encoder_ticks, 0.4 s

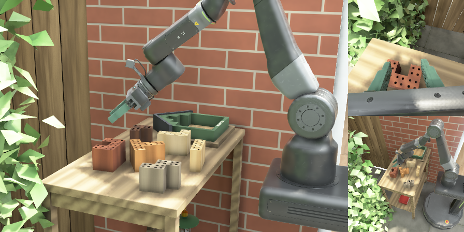R joints 4 34 92 70 21 94, 638 13 154, 70 29 -66, 38 -93 -1, 52. Torso joints 461. Base. Camera 30 1202 525, 32 -91 -27, -94 -33 1
2091,2437,3098,2842,2285,3119,52,461,0,0,2048

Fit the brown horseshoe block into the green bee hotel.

2073,2462,3034,2567,2429,3276,52,461,0,0,2048
